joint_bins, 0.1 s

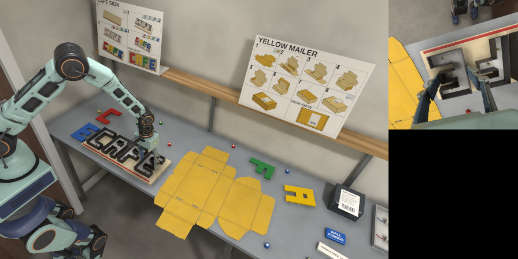R joints 35 46 3 103 -5 31 -29, 443 -266 833, 0 0 -100, 0 100 0, 77. Torso joints 394. Base. Camera -151 -836 1760, 66 36 -66, 52 -85 5

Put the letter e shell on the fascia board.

128 129 128 128 128 128 128 122 128 128 128 128
